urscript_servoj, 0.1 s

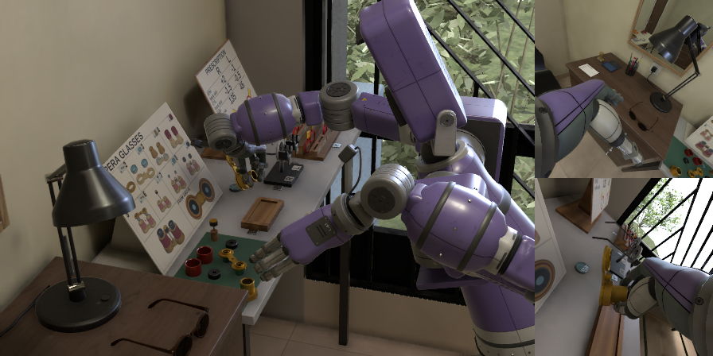R joints 117 31 -104 57 68 -111 122, 576 -352 89, -18 -6 -98, -21 -97 10, 14, tips 19 33 124, 25 66 126, 6 57 123, -10 43 56. L joints 102 138 -38 134 121 -61 81, 296 363 382, 48 -57 -67, -62 -76 20, 96, tips 15 12 123, 21 -106 124, 4 -106 125, -13 -107 122. Torso joints 419. Base. Camera -33 1544 1169, 25 -84 -48, -96 -28 -2
servoj([2.0490, 0.5410, -1.8161, 0.9964, 1.1889, -1.9373, 2.1269]) # right
rq_move(219) # right
set_thumb([0.019, 0.033, 0.124]) # right
set_index([0.025, 0.066, 0.126]) # right
set_middle([0.006, 0.057, 0.123]) # right
set_ring([-0.010, 0.043, 0.056]) # right
servoj([1.7793, 2.4014, -0.6696, 2.3379, 2.1184, -1.0622, 1.4061]) # left
rq_move(0) # left
set_thumb([0.015, 0.012, 0.123]) # left
set_index([0.021, -0.106, 0.124]) # left
set_middle([0.004, -0.106, 0.125]) # left
set_ring([-0.013, -0.107, 0.122]) # left
set_torso([0.419])
set_base([0.000, 0.000, 0.0000])

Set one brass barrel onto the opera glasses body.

servoj([2.0723, 0.6136, -1.8278, 1.1678, 1.1376, -1.8937, 2.0742]) # right
rq_move(255) # right
set_thumb([0.019, 0.052, 0.117]) # right
set_index([0.023, 0.053, 0.122]) # right
set_middle([0.006, 0.053, 0.122]) # right
set_ring([-0.010, 0.042, 0.056]) # right
